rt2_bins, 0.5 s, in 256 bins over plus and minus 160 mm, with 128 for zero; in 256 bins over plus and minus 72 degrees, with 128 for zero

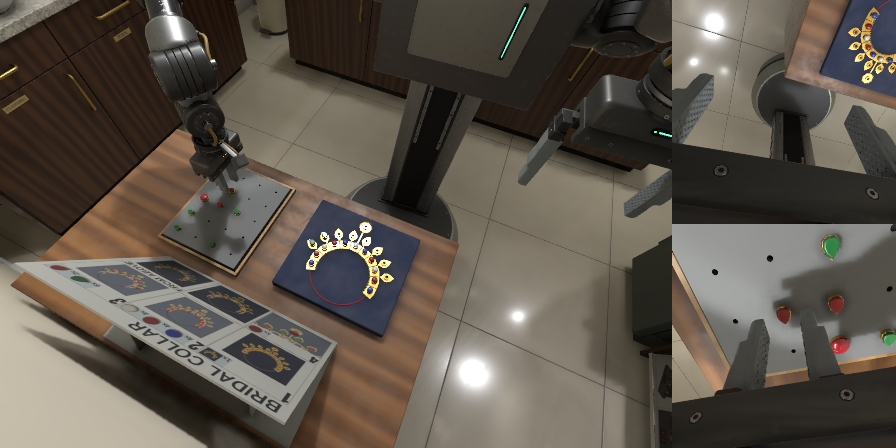R 461 -409 59, 0 0 -100, 100 -7 0, 27. L 500 181 382, 0 0 -100, 0 -100 0, 110. Base. Camera 826 -6 679, -49 -17 -85, -37 93 3

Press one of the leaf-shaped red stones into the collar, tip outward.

0 127 128 113 128 128 128 192 128 128 128 128 128 128 0 128 128 128
